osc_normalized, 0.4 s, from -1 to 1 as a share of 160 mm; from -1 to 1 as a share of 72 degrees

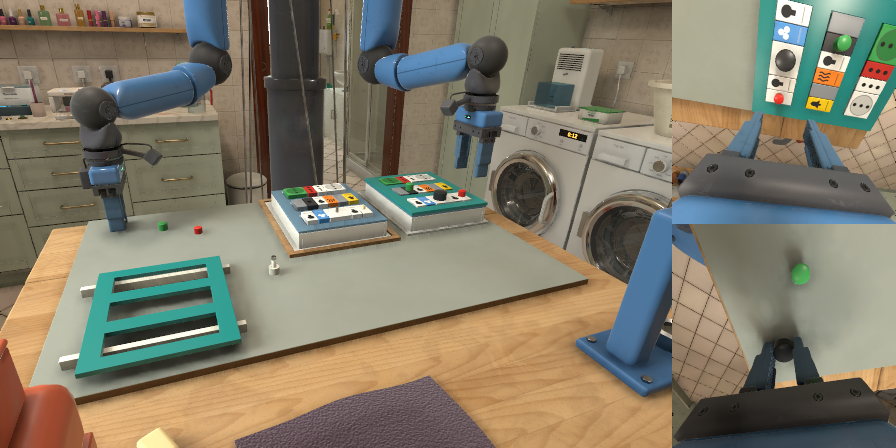R 328 -386 27, 0 0 -100, 98 21 0, 27. L 327 351 124, 1 0 -100, -98 -21 -1, 58. Base. Camera 1164 -70 386, -90 14 -41, 14 99 2

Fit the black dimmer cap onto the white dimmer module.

[-0.001, 0.002, 0.079, 0.000, 0.000, 0.000, 0.69, 0.000, 0.000, 0.000, 0.000, 0.000, 0.000, -0.23, 0.000, 0.000, 0.000]
